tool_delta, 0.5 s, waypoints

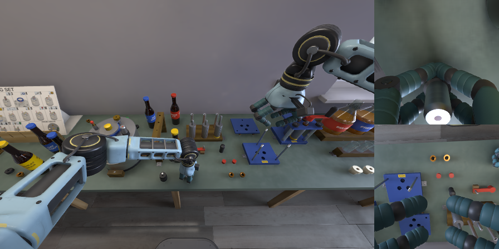R 259 298 301, -1 100 0, -100 -1 2, 16, tips 18 -16 109, 19 17 109, -19 16 109, -19 -16 109. L 3 633 280, 0 100 0, 33 0 94, 0, tips 19 2 129, 19 -5 129, -19 -10 130, -19 11 131. Base. Head 0 45. Camera 1370, 0 71 70, 100 0 0

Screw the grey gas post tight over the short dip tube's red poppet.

R500501500500500500501t500500500i500500500m500500500r500500499 L500500410t499494497i500512494m500515493r500483492 B500499500
